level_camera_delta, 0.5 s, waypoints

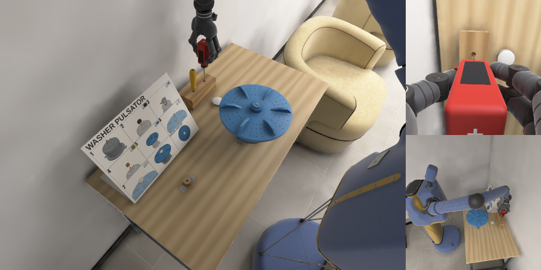R 4 719 914, 0 100 0, 79 -1 -62, 36, tips 0 -29 176, 15 29 178, -15 30 178. Base. Camera 940, 0 82 57, 100 0 0

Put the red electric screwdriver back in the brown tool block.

R501540501500500500485t500528488i500477492m500475492 B500500500
